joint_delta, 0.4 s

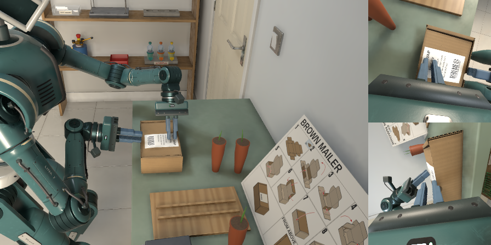R joints 29 18 -87 124 129 99 -14, 383 -16 937, 99 -1 -17, -17 0 -99, 14. L joints 57 14 -50 85 67 -92 145, 499 -14 933, 0 -44 -90, -100 1 -1, 10. Torso joints 397. Base. Camera 381 -936 1609, 14 82 -55, 99 -14 5

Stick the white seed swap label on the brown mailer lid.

R468493503517466505475500 L501505503528503484523501 B500500500
